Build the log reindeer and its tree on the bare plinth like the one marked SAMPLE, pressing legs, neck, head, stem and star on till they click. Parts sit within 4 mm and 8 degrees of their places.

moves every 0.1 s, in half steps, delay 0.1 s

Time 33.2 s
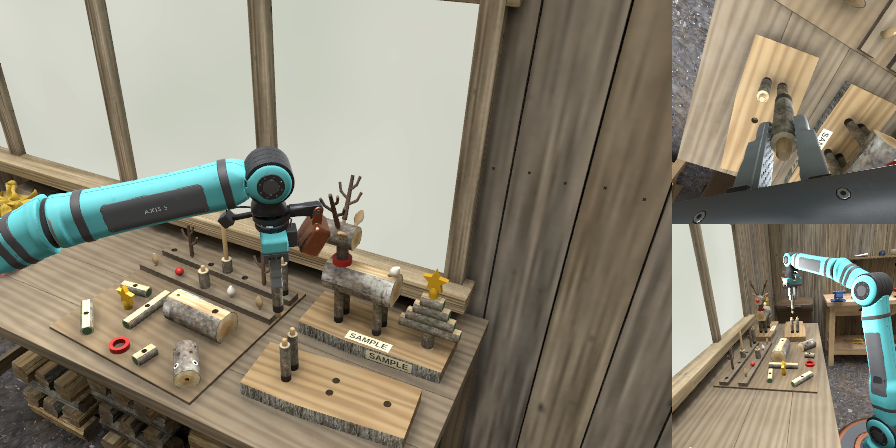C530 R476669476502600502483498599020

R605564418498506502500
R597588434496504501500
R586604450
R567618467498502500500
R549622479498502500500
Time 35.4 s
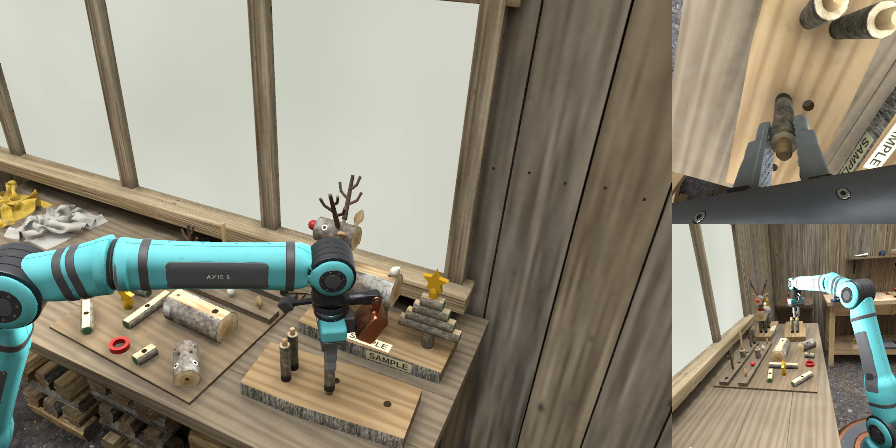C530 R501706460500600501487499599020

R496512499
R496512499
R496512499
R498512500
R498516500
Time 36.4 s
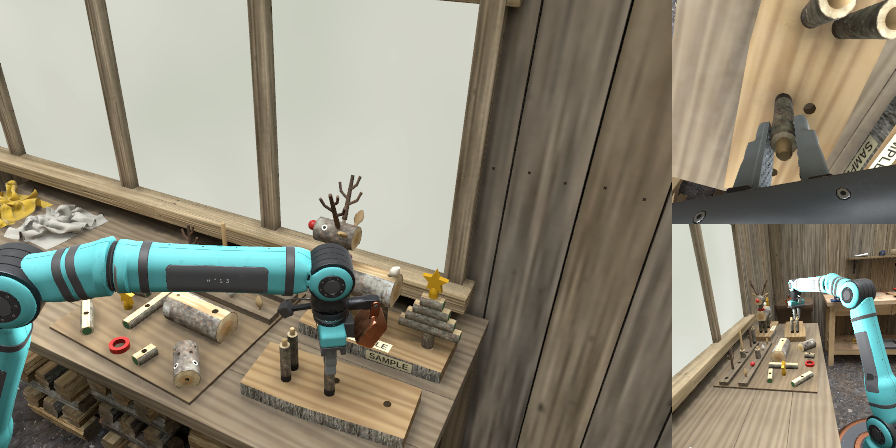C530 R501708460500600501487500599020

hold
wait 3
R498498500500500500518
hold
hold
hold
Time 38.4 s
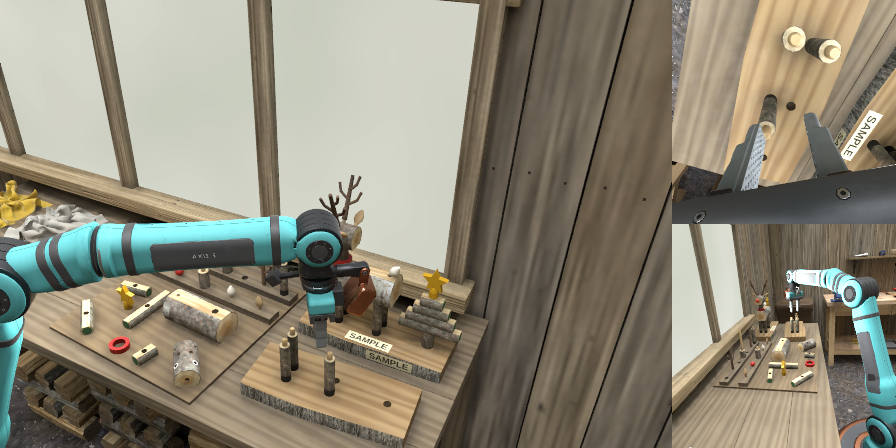C530 R494692468502600502486498599038

R388456603505496495500
R389462606505496495500
R392464608505496497500
R396464615505496497500
R403464619502494498500
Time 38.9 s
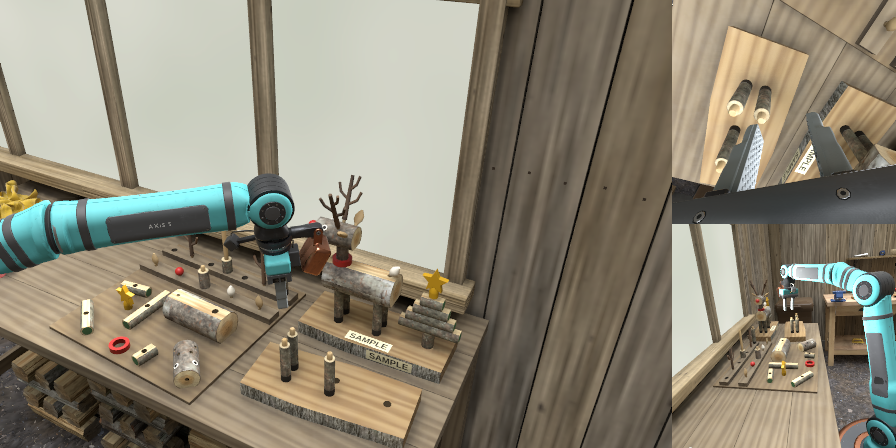C530 R474684487506600505483497599042

R415462627
R429462633500494502500
R451458639497494504500
R474458644497494506500
R503464644494496507500
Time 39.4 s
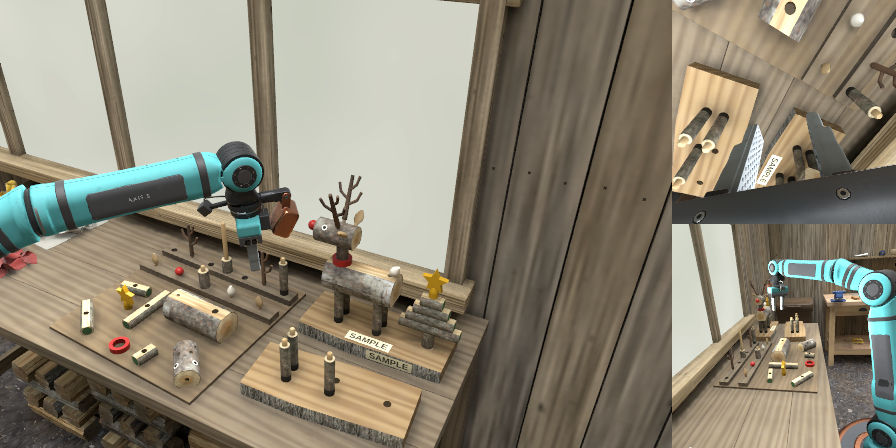C530 R458677512506600505480497598042

R529476641494496507500
R551504632494496507500
R564534619496496507500
R561572594497498505500
R550598567
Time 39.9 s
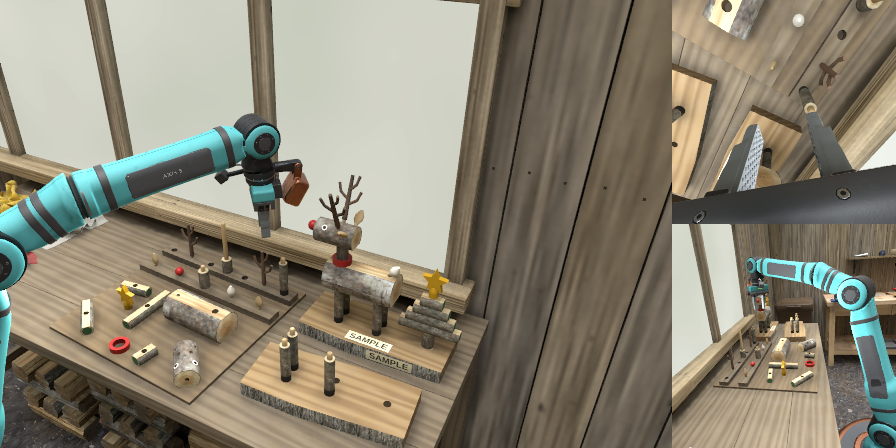C530 R463675538502600501477500597042

R531604540500500502500
R517592523
R508568510
R501544502
R498522500
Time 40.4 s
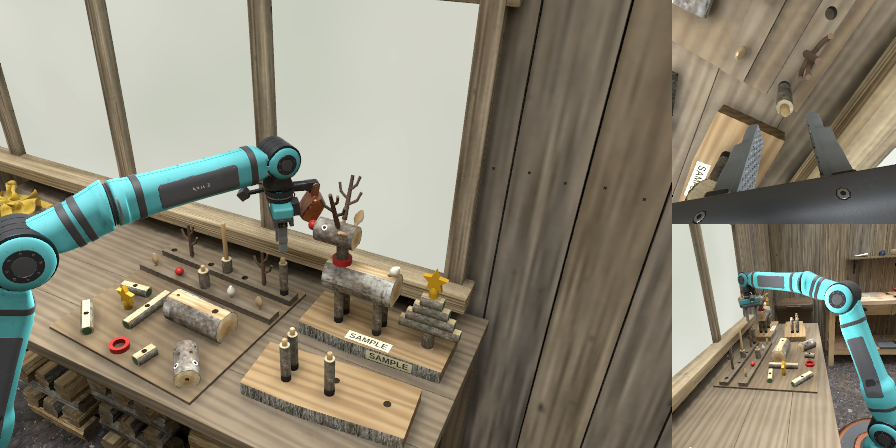C530 R471692547500600500477500597042

hold
hold
hold
hold
R498516500
R498536500
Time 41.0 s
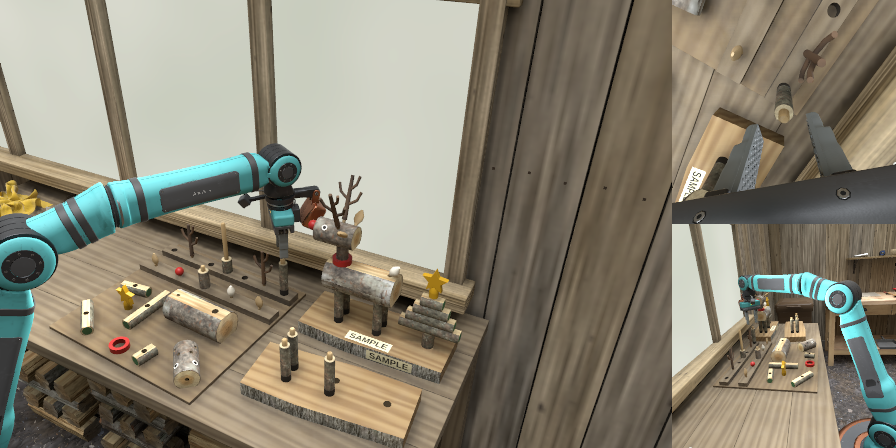C530 R471696547500600500477500597042

R498558500
R498568500
R498564500
R498556500
R498536500
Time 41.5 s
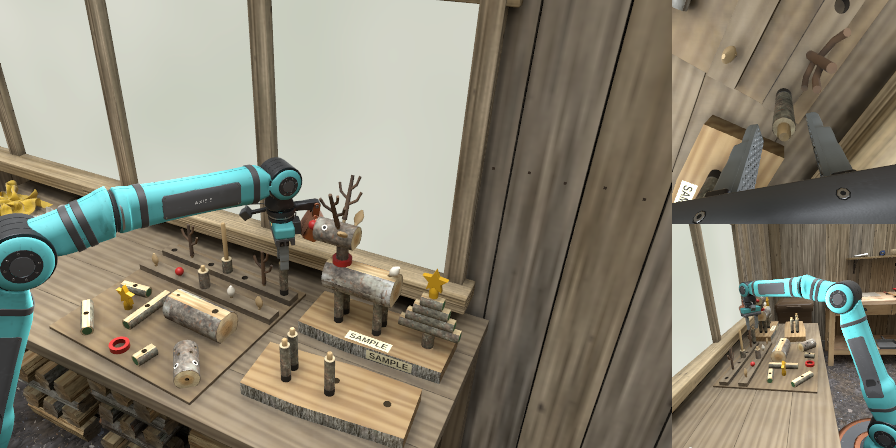C530 R471706547500600500477500597042

hold
hold
hold
R496498499500500500460
R496498499500500500460
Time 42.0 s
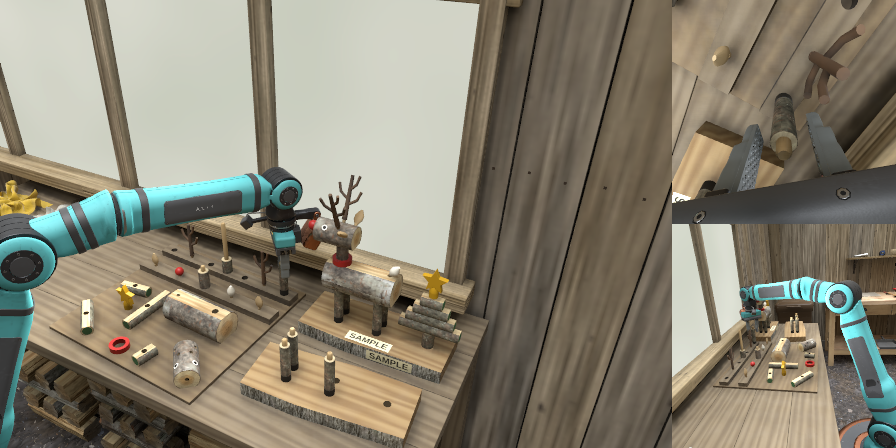C530 R471710547500600500477500597042

R496498499500500500470
hold
R498496500
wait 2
R498480500
R496460499
R496430499500498498500
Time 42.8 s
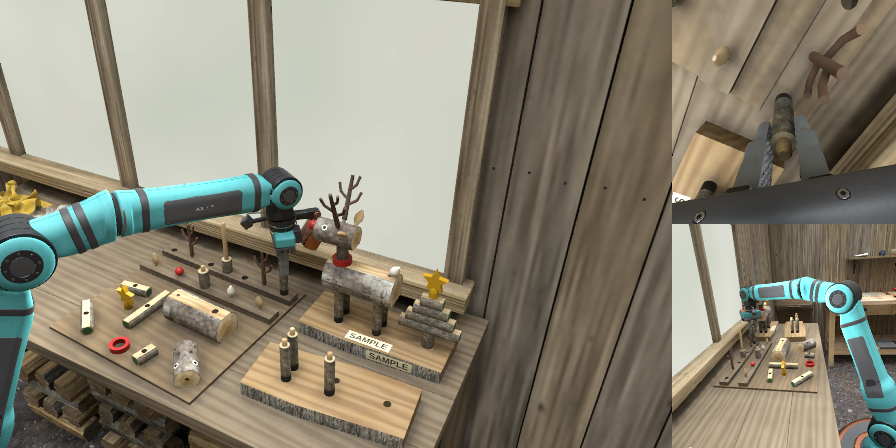C530 R471710547500600500477500597020

R495406497
R489380493503496495500
R482362487508494492500
R475352475516490487500
R470352463521484483500
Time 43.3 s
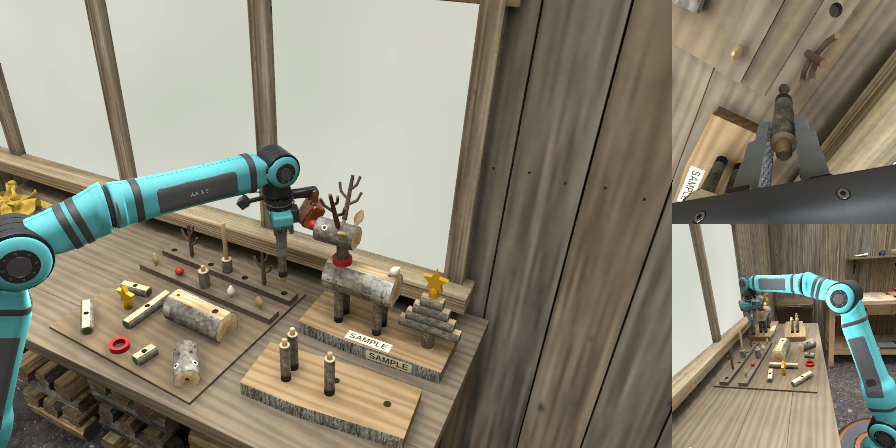C530 R470693546502600502475499597020

R471360447525480476500
R474376432527474471500
R483396410525470468500
R494418395523466466500
R510446378518464468500
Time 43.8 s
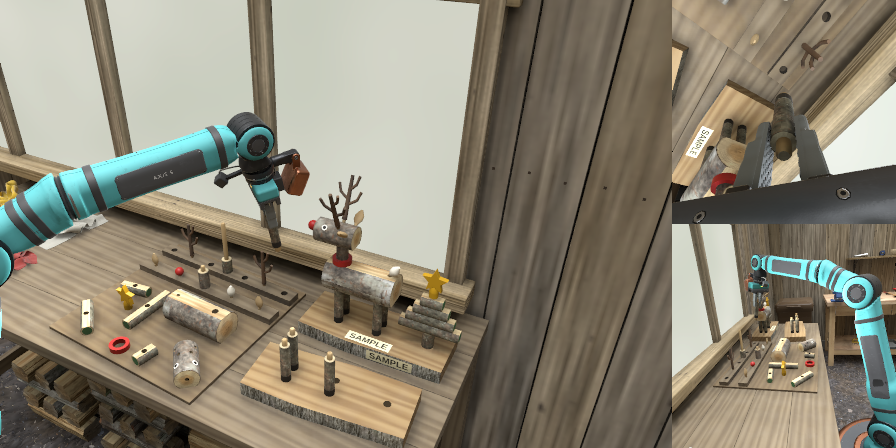C530 R466668536515597518461489591020

R523468367512462470500
R538492358505460475500
R550514359497460479500
R559532363491462486500
R567546369485464490500
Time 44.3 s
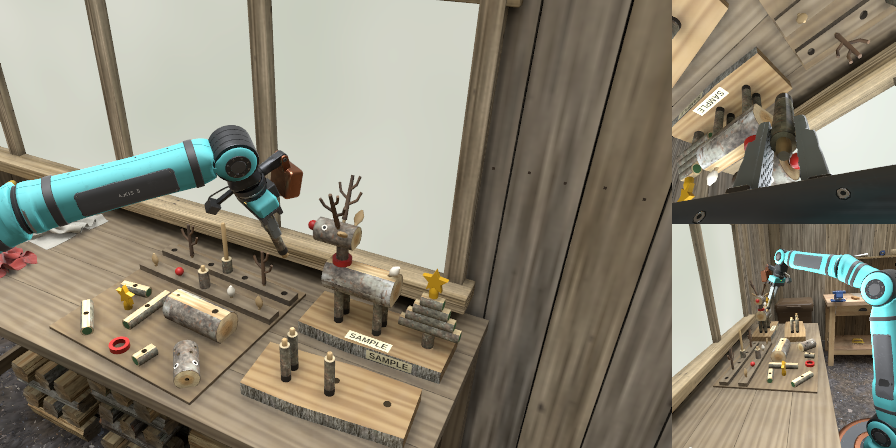C530 R471662512526591531437491577020

R571558376480466495500
R573568381477466500500
R577578388473466506500
R578586394471468512500
R580594403467468516500
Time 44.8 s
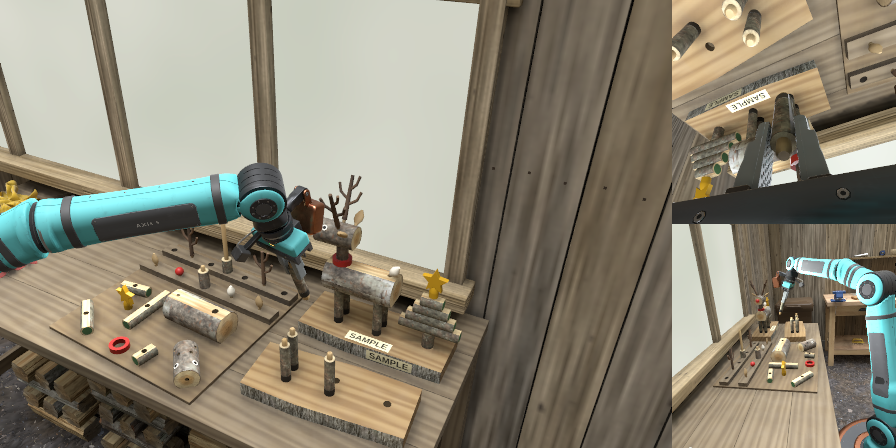C530 R485674488522594526421501561020

R577602412465470520500
R571604426465472523500
R566602438466476522500
R550586458474482519500
R532568473482488513500
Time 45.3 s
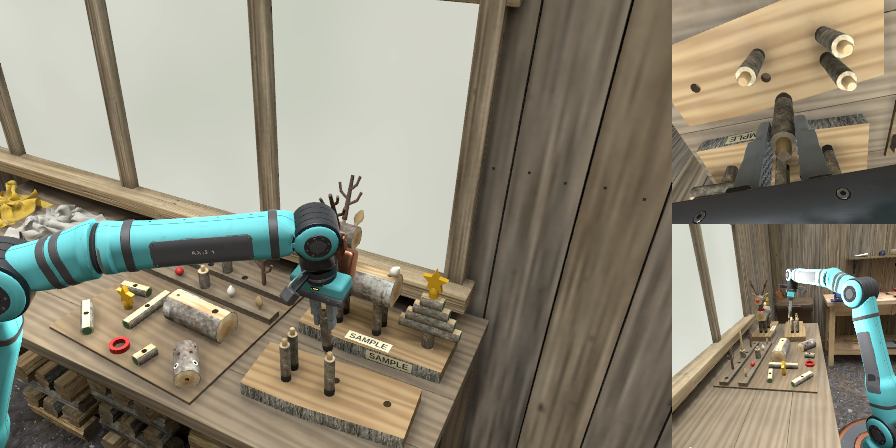C530 R500693472506599508410502544020

R516542486
hold
hold
hold
hold
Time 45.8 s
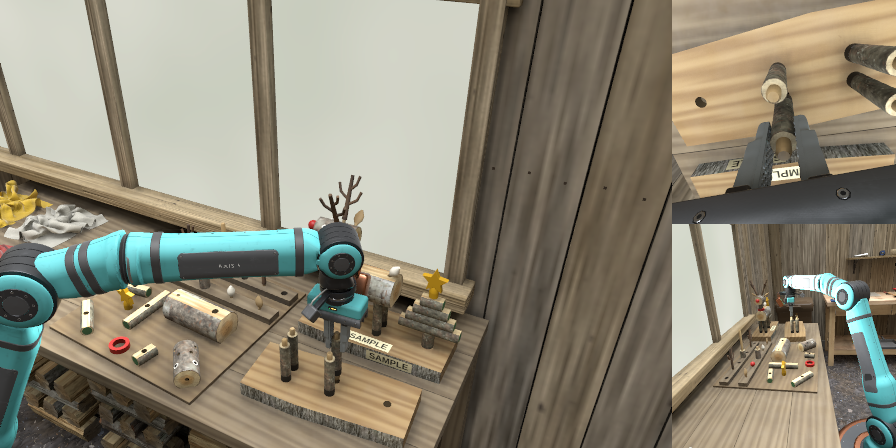C530 R504702469500600500408500539020

hold
R496500500
R496506502
R496510502
R498512501
R497512499
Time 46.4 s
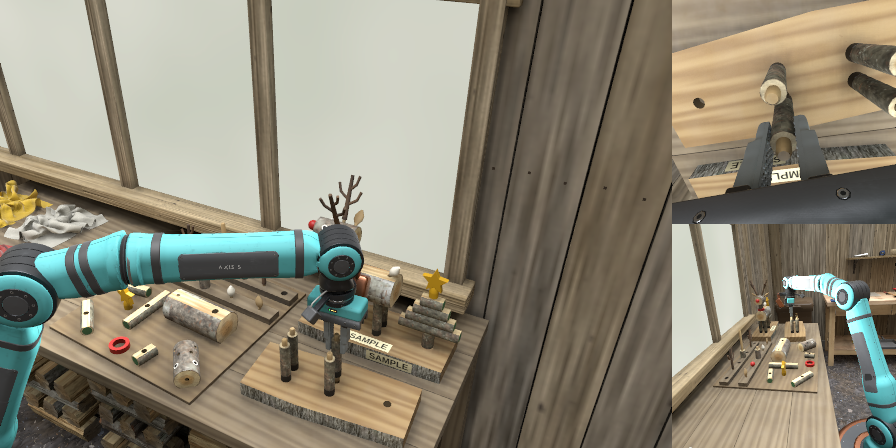C530 R504704469500600500408500539020

R497510499
R497512499
R497512499
R497512499
R497512499
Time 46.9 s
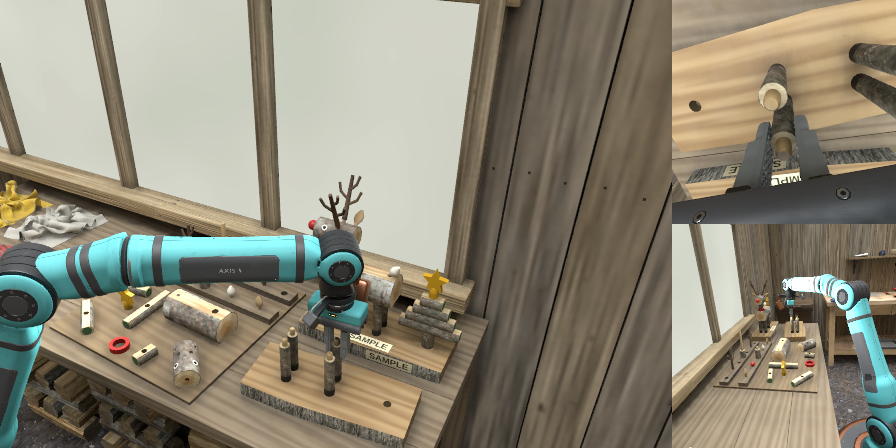C530 R504707469500600500408500539020

R497510499
R497512499
R497512499
R498516501
R498520501
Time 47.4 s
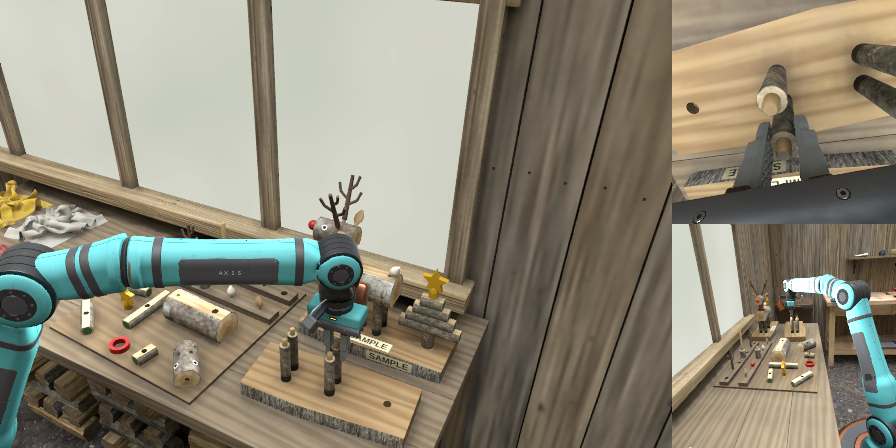C530 R504708469500600500408500539020

R497522499
hold
R497498499
hold
hold
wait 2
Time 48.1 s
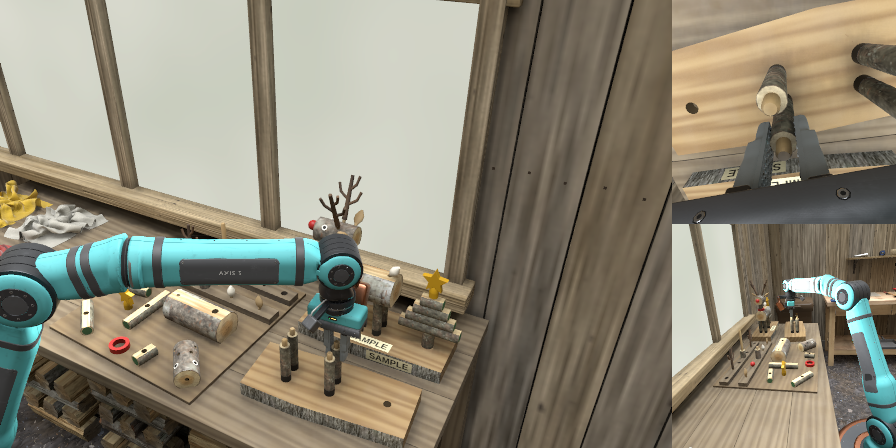C530 R504708469500600500408500539020

hold
R497498499500500500518
hold
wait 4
R497482499
R497464499500498500500
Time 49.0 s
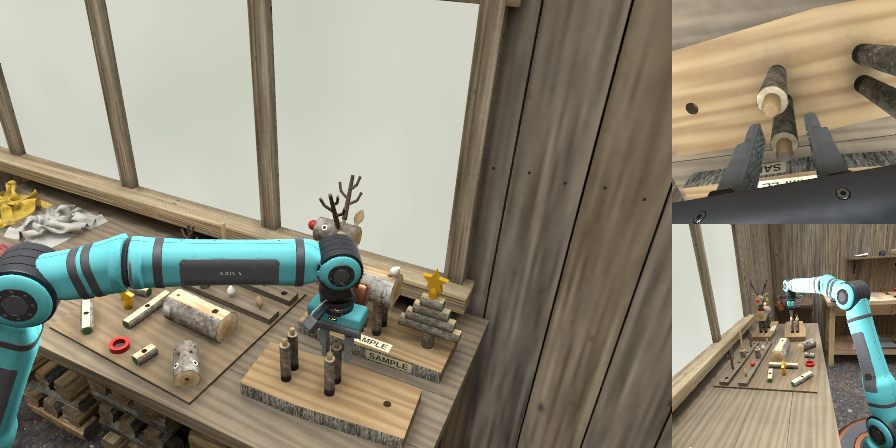C530 R504708469500600500408500539038

R496436500
R487418501500494500500
R460418504505482502500
R430428509508470503500
R407446519510458505500
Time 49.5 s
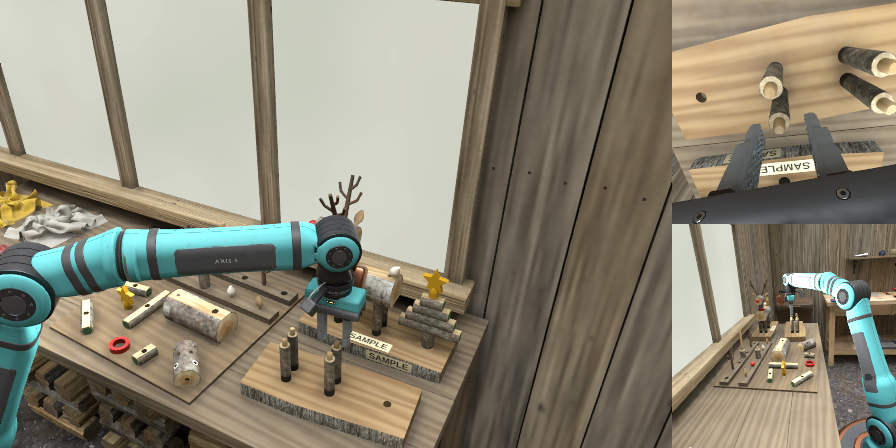C530 R500696469499600502405499532038

R397462526512452504540
R394478538512450505540
R394488542511450504540
R396496549511448505529
R395502553510448503500
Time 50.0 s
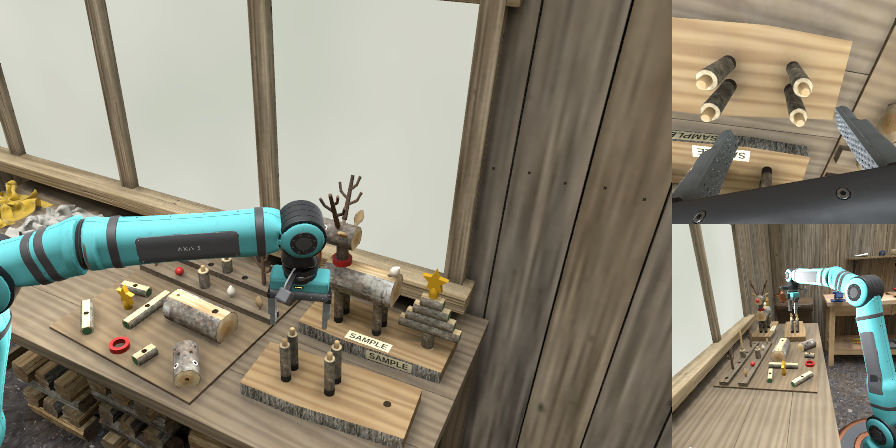C530 R483692475495600508400495504102

R396510558510448504500
R397516563512448503500
R398520566512448504500
R397524568512448503500
R398530571510450503500
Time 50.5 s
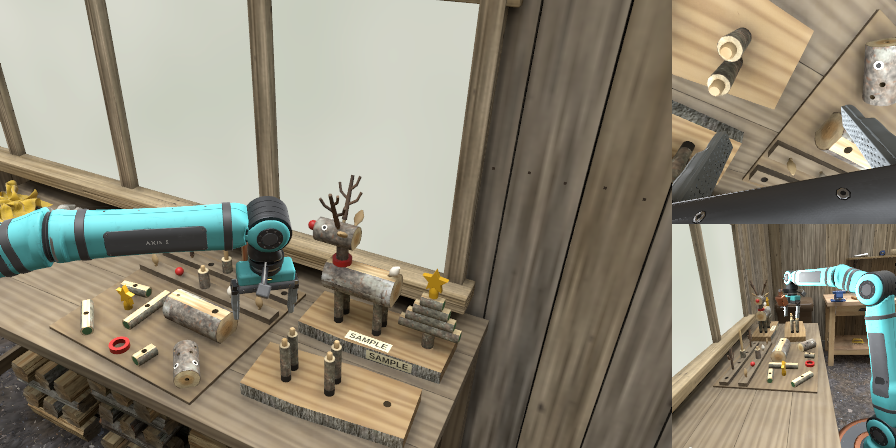C530 R464694487490599512405494469103

R398532573509450503500
R400536576510448502500
R400538578510448503500
R398542580511448502500
R398544582510450503500
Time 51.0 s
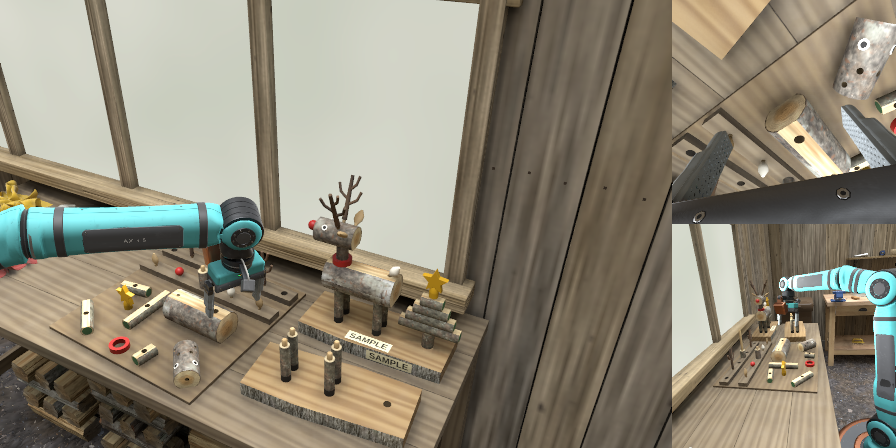C530 R445702501484598513421496438103

R401546581510450503500
R408542578509454503500
R422536566507462502500
R439528552507470502500
R461516531
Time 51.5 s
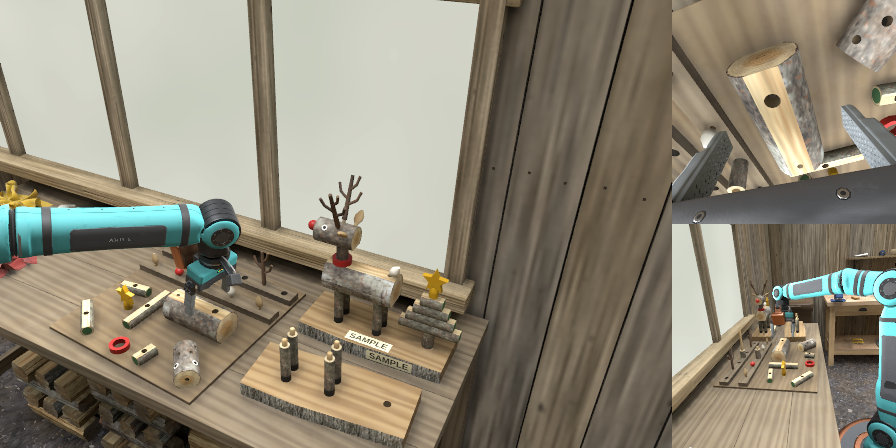C530 R428710516479597513444498417103

R479508516
hold
hold
hold
hold
R494510501
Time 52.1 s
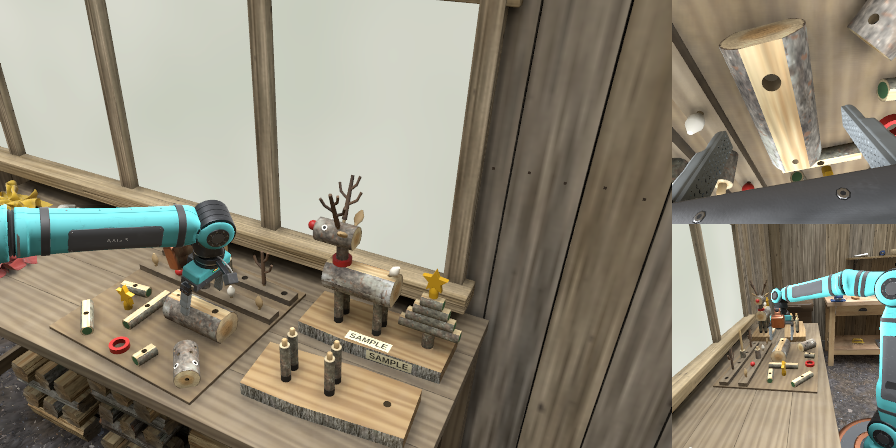C530 R425712519477596513448500414103

R490524503
R488544507
R486554508
R485560509
R484558508501500497500
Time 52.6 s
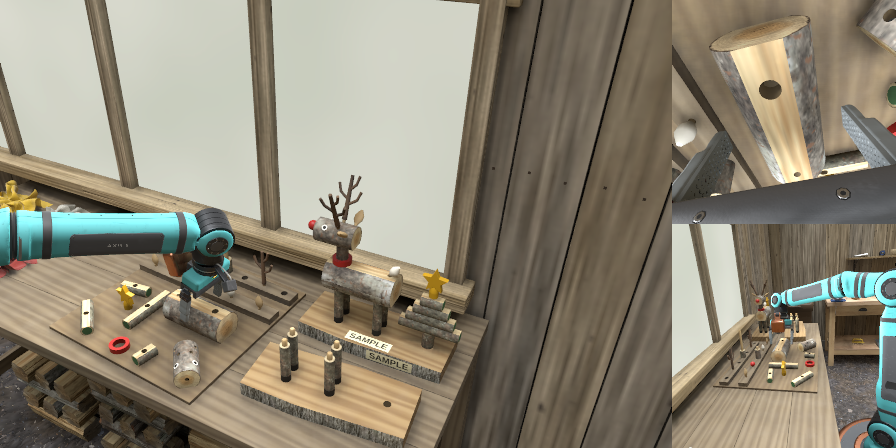C530 R423719520477596513448500414103

R485550507
R487538506
R490524503
R494512501500500500500
hold
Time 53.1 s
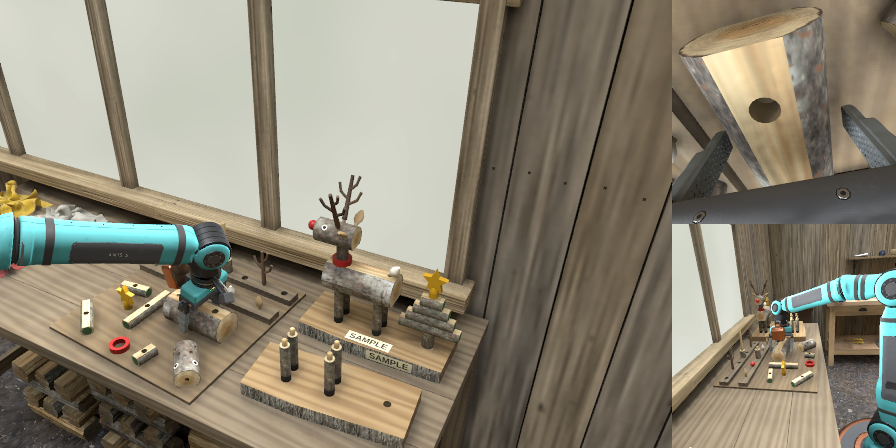C530 R421727521478597513448500414103

hold
R497498499500500500460
R497498499500500500460
R497498499500500500460
R497498499500500500460
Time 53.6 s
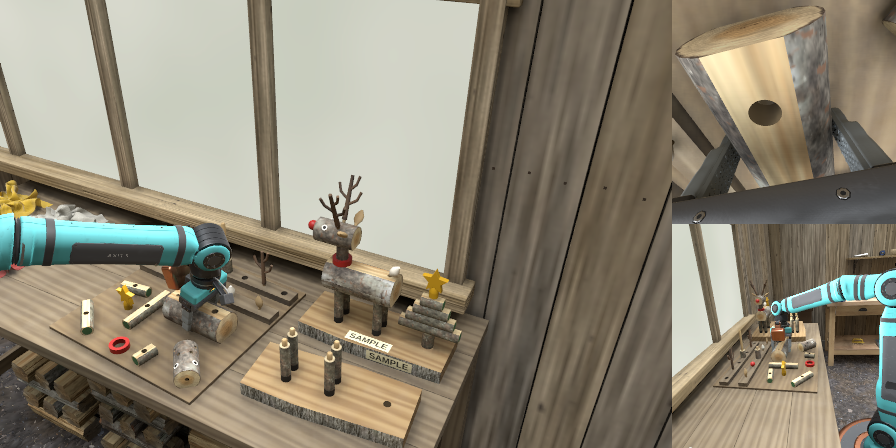C530 R421728521478597513448500414079

R497498499500500500490
R497498499500500500490
R497498499500500500490
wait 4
R504486495499504498500
R513476490499510498500
R525462480498522497500
R538452469497534495500
R545446463496544493500
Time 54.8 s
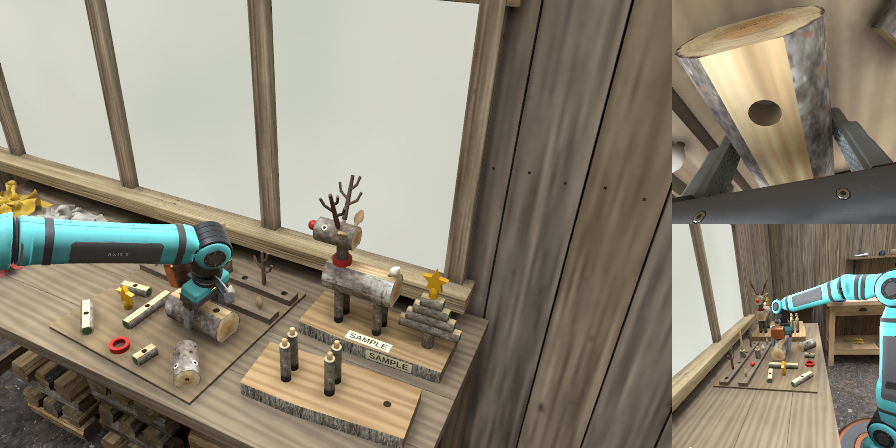C530 R423725519480597514443500418079

R549444459497550492500
R548446460498552494500
R546448462499552493500
R545450463498552493500
R544452464499552494500
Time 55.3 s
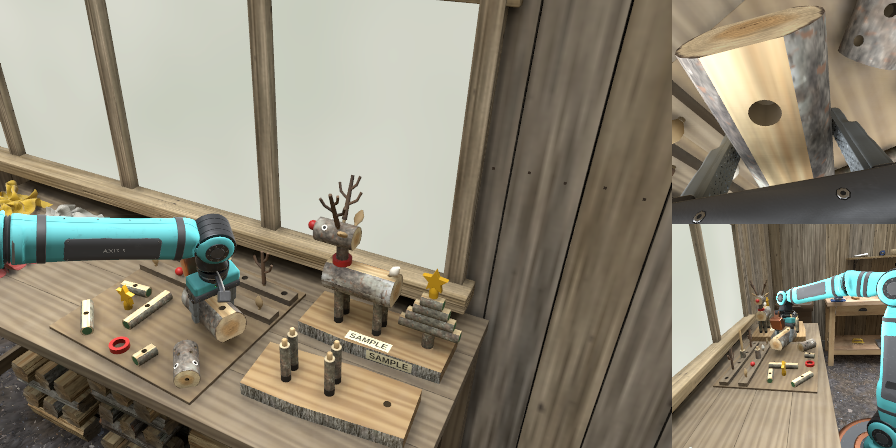C530 R433716512489598517420501441079

R542452463499552494500
R539452465500552496500
R538454468500552496500
R537454468502552496500
R537456470501552498500
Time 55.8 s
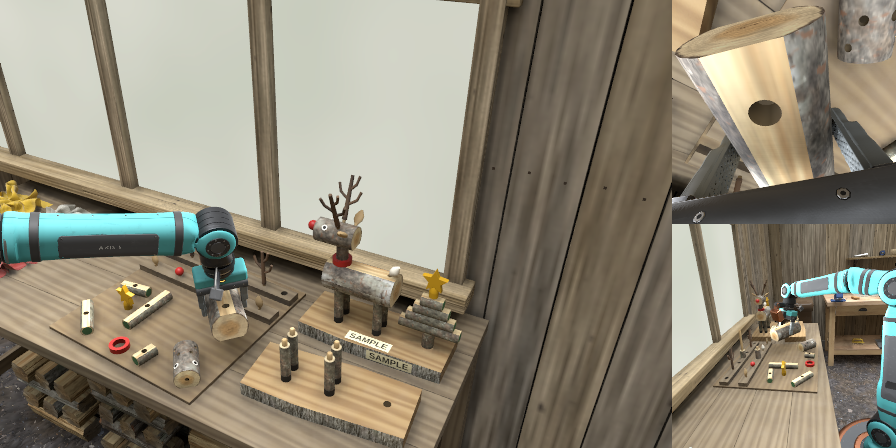C530 R442707505499598519403504475079

R537458468501552498500
R536458470502552498500
R534460470502552498500
R533460471502552498500
R533462471502554498500
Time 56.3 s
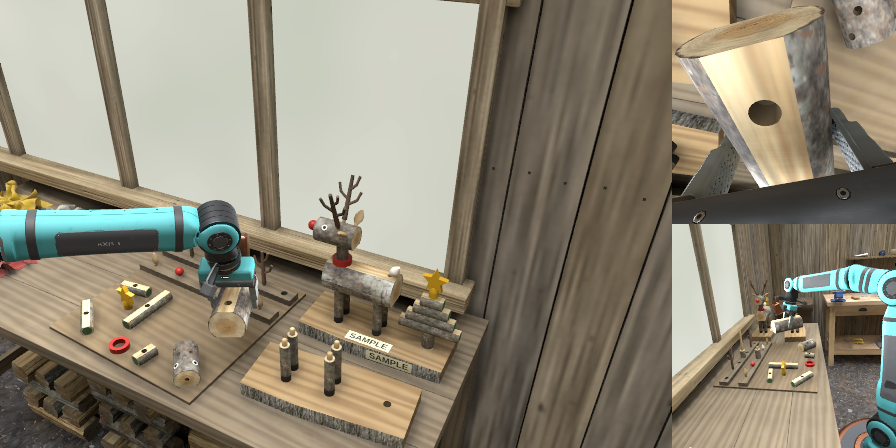C530 R449701500506598520400504506079

R533464473504552498500
R532464472504552499500
R532464472504552499500
R531468471504552501500
R532470472504552500500
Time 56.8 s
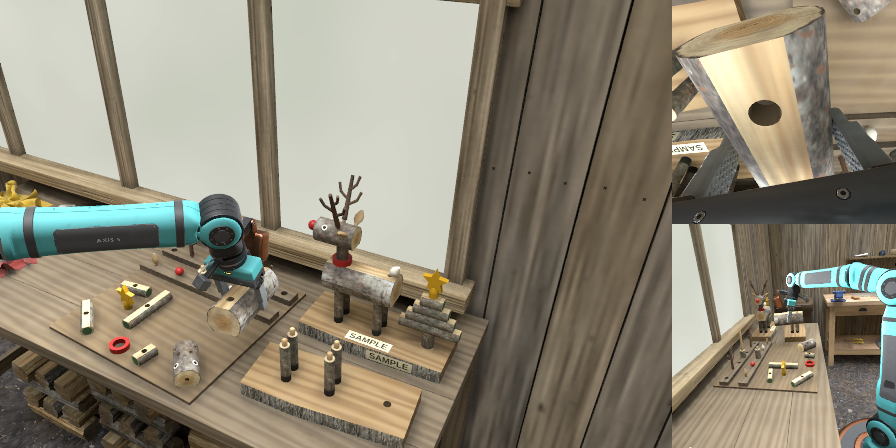C530 R455695495512597519409504540079

R532470474504552500500
R532472472503554501500
R533472473503554501500
R532474473503552500500
R533476473503552500500
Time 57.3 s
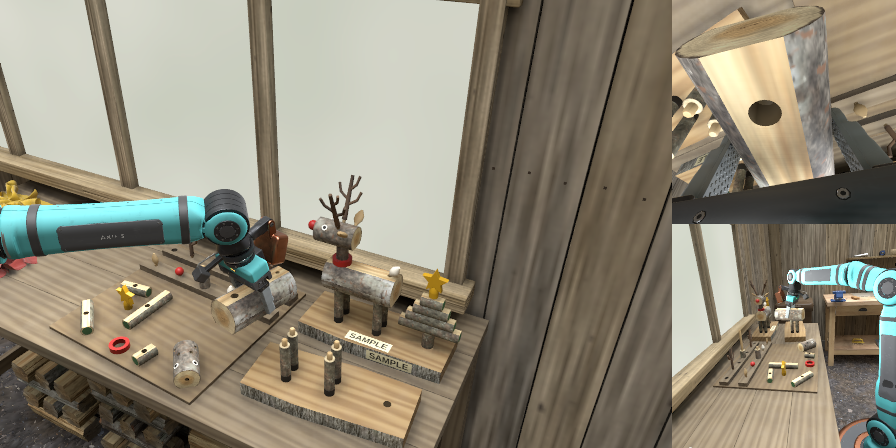C530 R462690490518597516428502570079

R532478472503552500500
R533480473503552500500
R533482472504552501500
R534484472503552499500
R536484471503552499500
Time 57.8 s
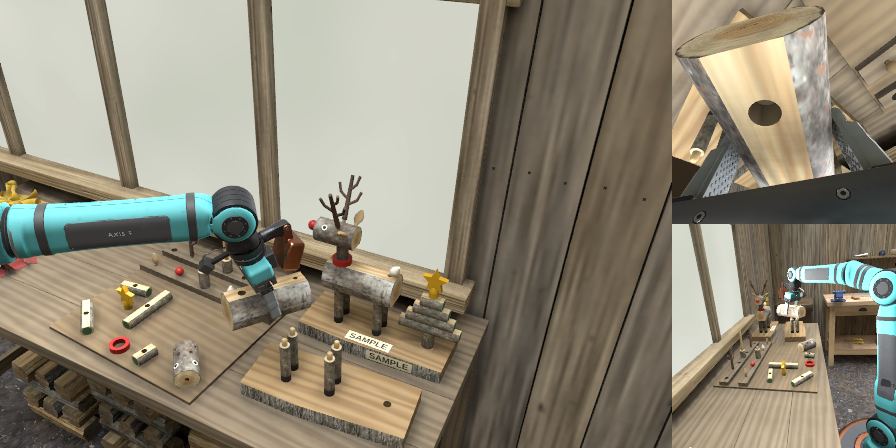C530 R470687484522597510459499591079

R537488471503552499500
R539492469502552501500
R540494470502554501500
R542496468500554500500
R543498468500552498500
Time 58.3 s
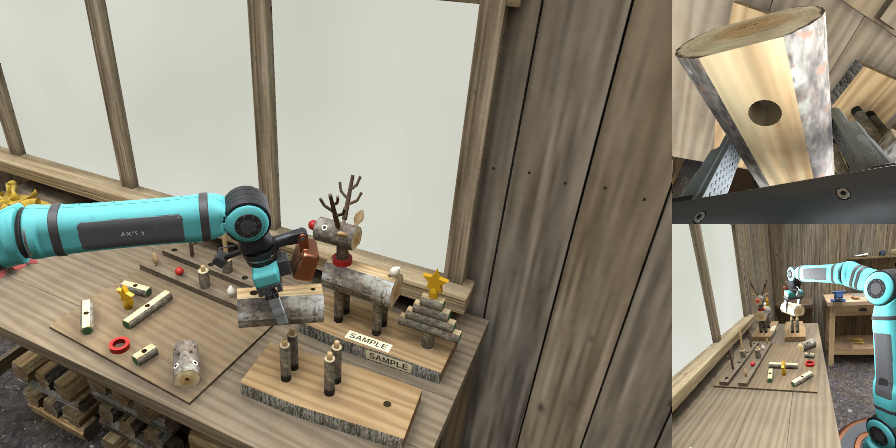C530 R477686479524597504490498599079

R546502467498552498500
R548508466498552498500
R549510464496550498500
R549514464498546498500
R541516471498536498500
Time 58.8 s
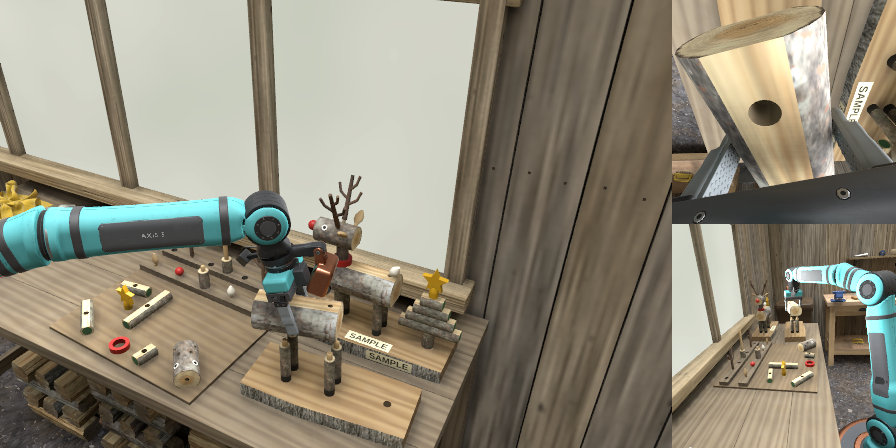C530 R487689472524597494527499596079

R529516477498526499500
R516510486
hold
hold
hold
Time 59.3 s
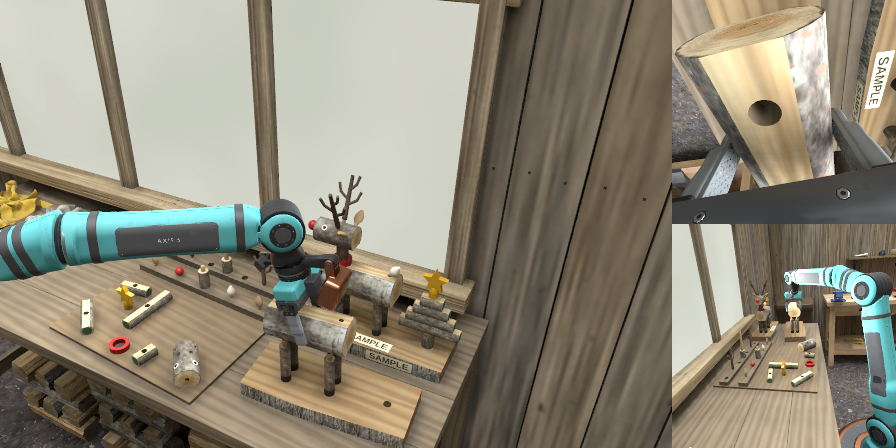C530 R492691469524597490538500593079

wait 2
R496500502
R496504502
R496508500
R497508499
R497508499
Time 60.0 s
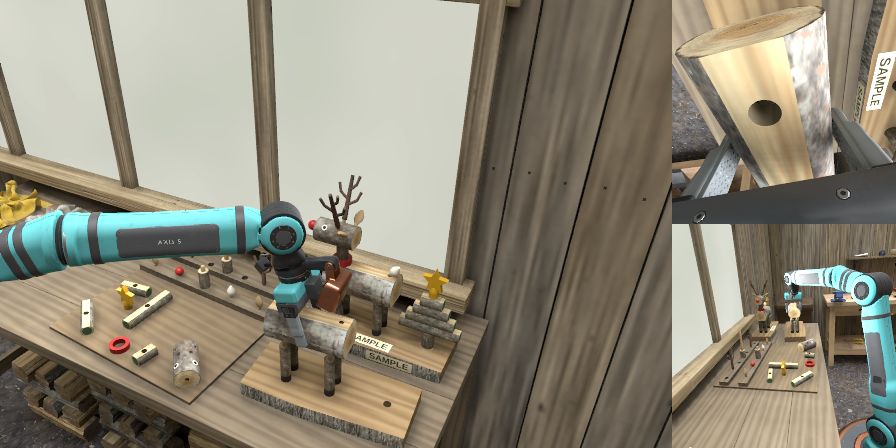C530 R492693469524597490538500593079

R497508499
R497508499
R496510500
R496510500
R496510500
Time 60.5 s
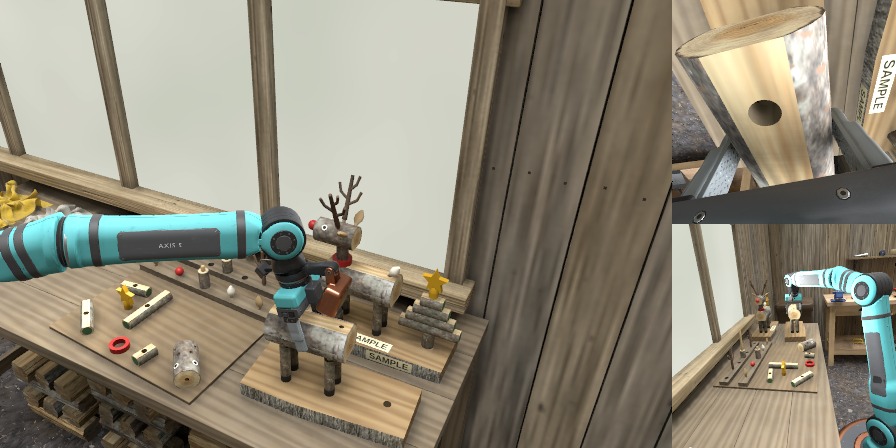C530 R492696469524597490538500593079

R497510499
R497508499
R499508498
R499510498
hold
R497494499
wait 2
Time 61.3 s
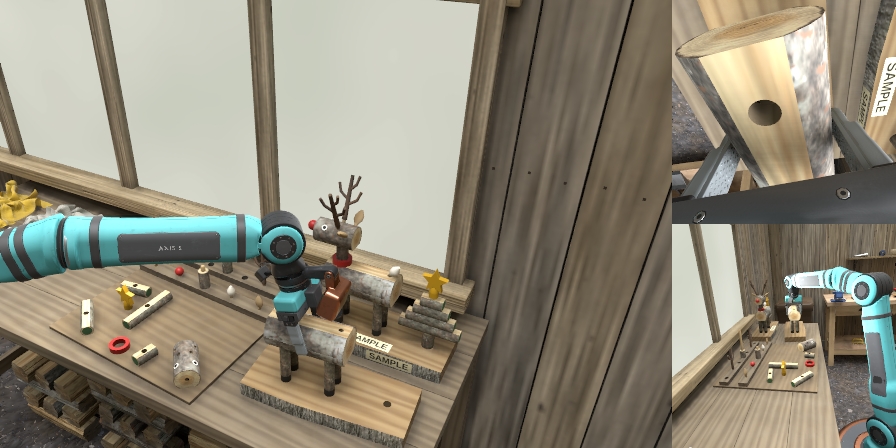C530 R492697469524597490538500593079

hold
hold
hold
R498498501500500500517
hold
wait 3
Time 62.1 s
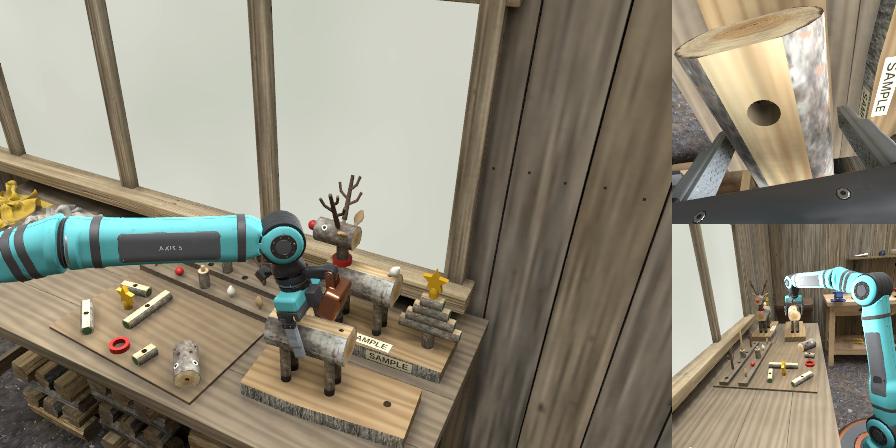C530 R492697469524597490538500593096

hold
R492482501
R488464503
R481434506
R470416512
R441418531499496503500
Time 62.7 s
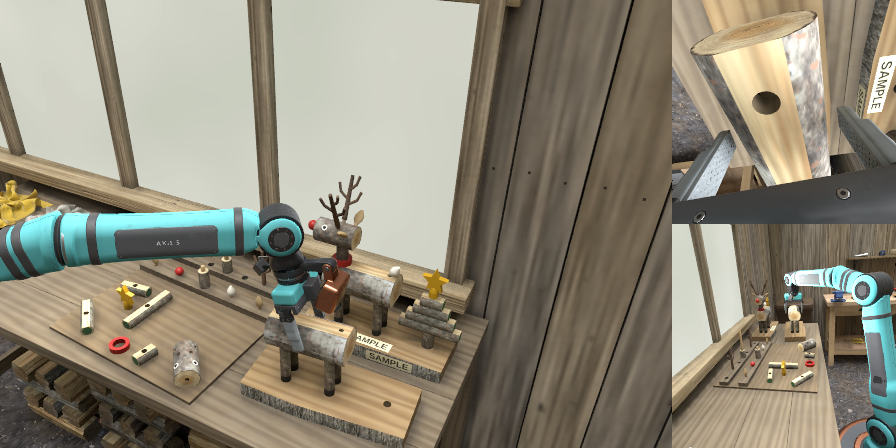C530 R490691470524597490538500593096

R412434554499492507500
R386456576496486512500
R378474593497482514460
R378492603497480516460
R384508612500480517460
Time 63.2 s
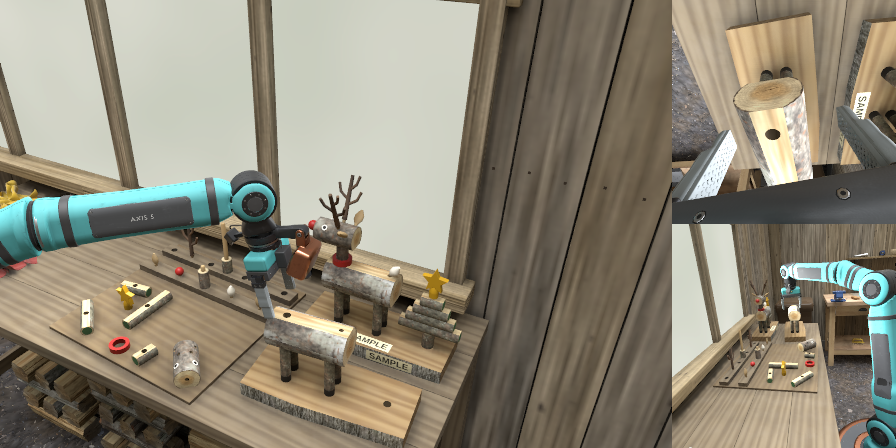C530 R473682482519598490531504595084

R390524618499480517475
R398536623501480516500
R404546626504480515500
R408550628505482515500
R411556628507484513500
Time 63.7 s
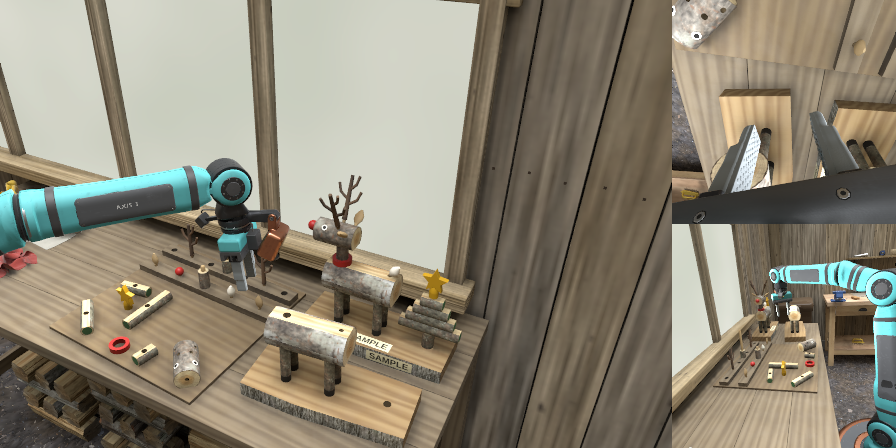C530 R454687504511599491518507598048

R412556629506486511500
R414556628506486511500
R412554628507488509500
R412550628507488509500
R407546629509490507500
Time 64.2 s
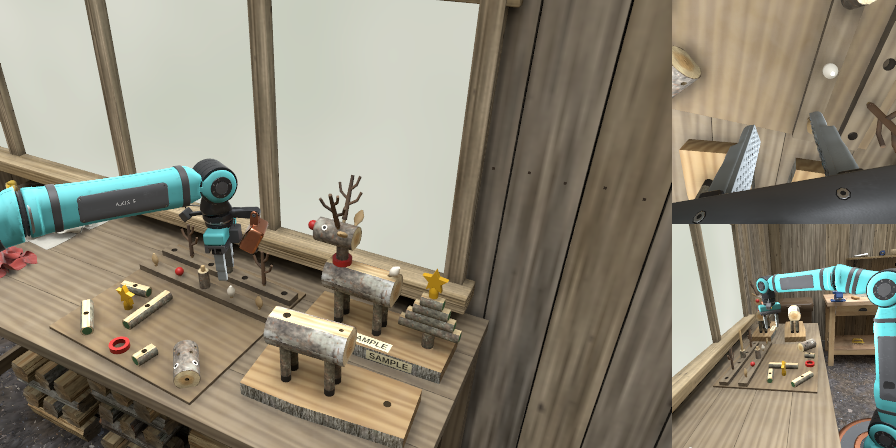C530 R436699531504600496508504600048

R407542623506492506500
R411536616506494506500
R423530596506494504500
R439520575
R462512545
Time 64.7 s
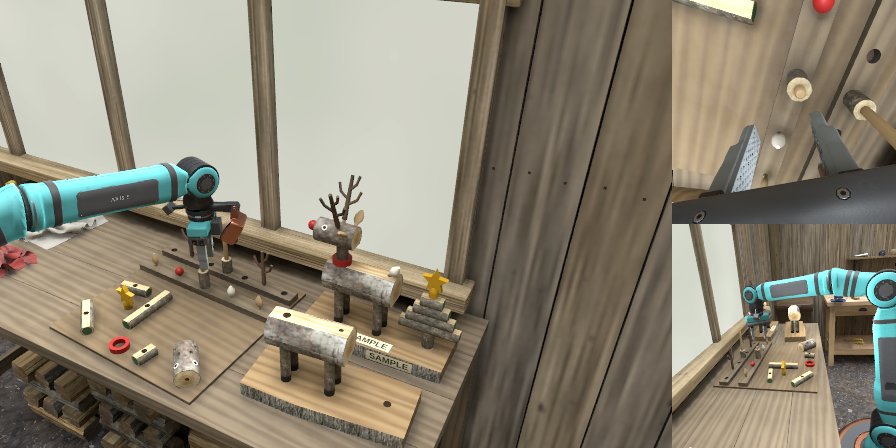C530 R422706550501600499503501600048

hold
hold
hold
hold
R498518500
R498538498
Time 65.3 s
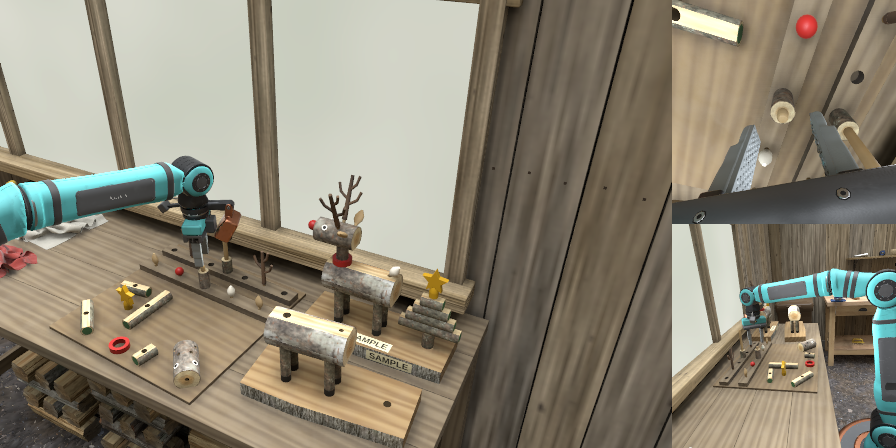C530 R418707554500600500502500600048

R498558498
R498568498
R498566498
R498556498
R498536498
